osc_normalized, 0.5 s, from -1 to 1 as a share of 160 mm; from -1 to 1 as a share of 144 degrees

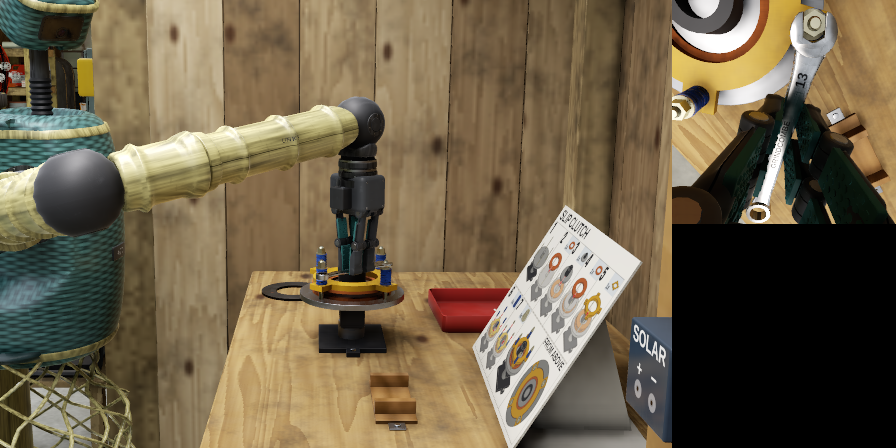R 727 -281 176, 0 -2 -100, 78 -62 1, 13. Base. Camera 882 -1688 512, -13 97 -19, 99 14 1

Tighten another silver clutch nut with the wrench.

[0.000, -0.078, -0.006, 0.000, 0.000, 0.028, 1.00, -0.001, 0.000, 0.000]
